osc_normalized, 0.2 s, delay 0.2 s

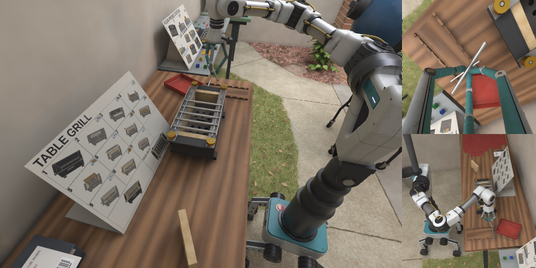R 601 -301 990, 0 0 -100, 86 50 0, 5, tips 0 -14 199, 4 4 200, -6 4 199. Base. Camera 362 583 1462, 22 -68 -70, -94 -34 3

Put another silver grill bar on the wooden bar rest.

[0.006, -0.049, -0.157, 0.000, -0.002, -0.091, 1.00, 0.000, 0.000, 0.000, 0.000, 0.000, 0.000, 0.000, 0.000, 0.000, 0.000, 0.000, 0.000]
